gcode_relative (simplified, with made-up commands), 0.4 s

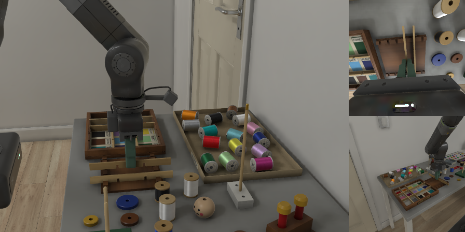R 441 -190 41, 0 0 -100, -5 -100 0, 3. Base. Camera 357 -985 471, 20 90 -38, 98 -22 1

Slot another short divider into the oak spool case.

G91 G1 X-0.2 Y40.0 Z28.2 A0.0 B0.0 C0.0 S0.0
